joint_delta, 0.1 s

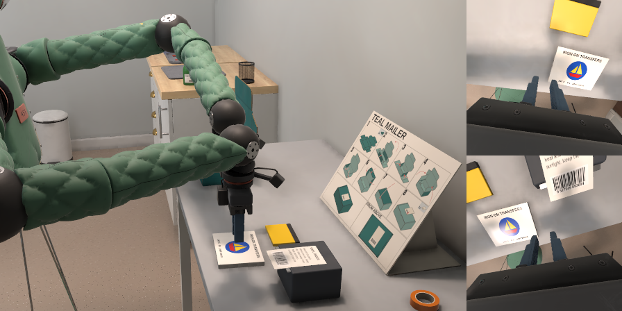R joints 95 79 -97 112 -91 87 -142, 658 -536 109, 0 0 -100, -10 -100 0, 24. L joints 104 -6 -107 84 106 -73 80, 677 -336 110, 0 0 -100, -10 -100 0, 24. Torso joints 594. Base. Camera 420 -1571 700, 20 91 -36, 98 -22 0

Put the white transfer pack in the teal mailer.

R501501501502499501502500 L501502500503499501502500 B509491500
